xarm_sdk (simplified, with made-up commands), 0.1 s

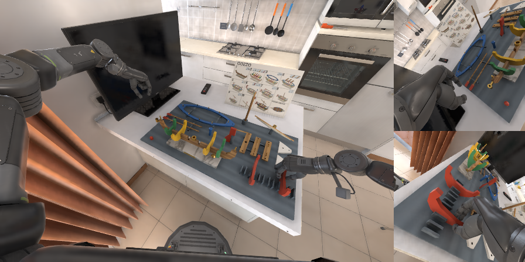R 335 -361 935, 4 -1 -100, 44 90 1, 16, tips 15 31 124, 24 62 126, 7 62 125, -10 40 66, -21 39 60. L 636 292 1134, 0 -1 -100, -59 80 -1, 13, tips 15 -27 124, 16 -67 126, 6 -43 74, -10 -40 66, -22 -39 60. Base. Head 3 47. Camera 72 3 1486, 68 3 -73, 5 -100 0
right.set_servo_cartesian([335.4, -361.5, 934.8, 179.7, 2.6, 154.0])
right.set_gripper_position(138)
right.move_thumb(15.3, 31.4, 124.0)
right.move_index(24.0, 61.9, 125.8)
right.move_middle(6.6, 62.1, 125.2)
right.move_ring(-9.7, 40.4, 65.7)
right.move_little(-21.5, 39.2, 59.7)
left.set_servo_cartesian([635.6, 291.6, 1133.7, -179.6, -0.2, -143.5])
left.set_gripper_position(112)
left.move_thumb(15.1, -27.3, 124.5)
left.move_index(15.6, -66.5, 125.6)
left.move_middle(6.3, -43.3, 74.0)
left.move_ring(-9.9, -40.4, 66.2)
left.move_little(-21.5, -39.2, 59.9)
base.move(0.0, 0.0, 0.0)
head.move(2.8, 46.9)

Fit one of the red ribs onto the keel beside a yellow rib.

right.set_servo_cartesian([335.2, -361.5, 934.9, 179.7, 2.6, 153.9])
right.set_gripper_position(54)
right.move_thumb(15.3, 35.3, 124.0)
right.move_index(24.0, 55.1, 125.2)
right.move_middle(6.6, 56.9, 125.2)
right.move_ring(-9.7, 40.2, 65.6)
right.move_little(-21.2, 39.3, 59.0)
left.set_servo_cartesian([635.8, 291.7, 1133.6, -179.5, -0.3, -143.5])
left.move_thumb(15.0, -27.7, 124.3)
left.move_index(15.5, -66.5, 125.6)
left.move_middle(6.1, -43.2, 73.3)
left.move_ring(-10.0, -40.6, 66.6)
left.move_little(-21.4, -39.3, 59.9)
base.move(-0.2, -0.1, 0.0)
head.move(2.8, 46.8)
